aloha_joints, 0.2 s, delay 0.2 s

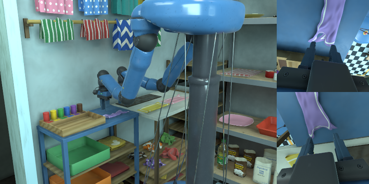R joints -15 26 83 0 -110 -75, 564 -87 796, -2 0 -100, 100 0 -2, 50. L joints -15 24 85 0 -110 -75, 555 87 795, -1 0 -100, -100 0 1, 36. Torso joints 598. Base. Camera -752 1151 1323, 66 -71 -24, -73 -68 -1
[-0.261, 0.426, 1.481, 0.008, -1.921, -1.303, 0.38, -0.258, 0.454, 1.442, 0.004, -1.911, -1.309, 0.53, 0.598, 0.000, 0.000, 0.000]

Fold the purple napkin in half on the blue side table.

[-0.263, 0.407, 1.523, 0.001, -1.928, -1.303, 0.74, -0.258, 0.429, 1.491, 0.007, -1.922, -1.316, 0.74, 0.598, 0.000, 0.000, 0.000]
